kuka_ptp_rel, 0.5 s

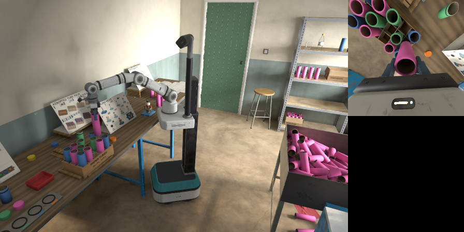R joints -29 51 46 0 83 19, 679 345 329, 0 0 -100, 18 -98 0, 53. Torso joints 590. Base. Camera 389 1908 1057, -17 -88 -43, -98 19 1

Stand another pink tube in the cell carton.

PTP_REL {A1 0.00, A2 1.83, A3 8.70, A4 0.00, A5 -10.47, A6 0.01}
GRIP(51.1)
